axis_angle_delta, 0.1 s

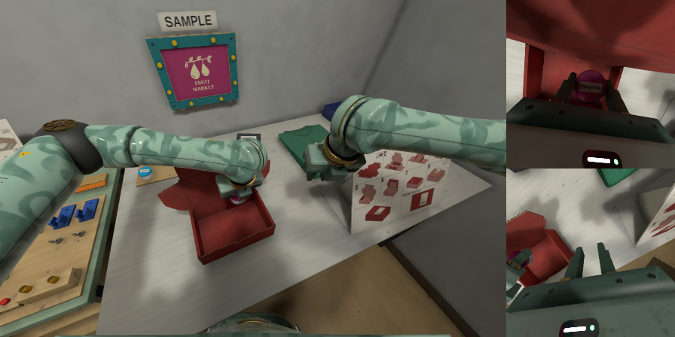R 439 -170 1034, 31 0 -95, 1 -100 0, 26. L 443 47 952, 29 14 -95, 39 -92 -2, 51. Base. Head 0 47. Camera 146 0 1376, 68 0 -73, 0 -100 0

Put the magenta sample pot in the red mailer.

right position: 0.0 0.0 0.0
left position: 0.5 -0.4 -2.7; rotation: -0.69 -0.58 0.43 0.8; gripper: 4.0
base: 0.0 0.0 0.0
head: -0.1 -0.1
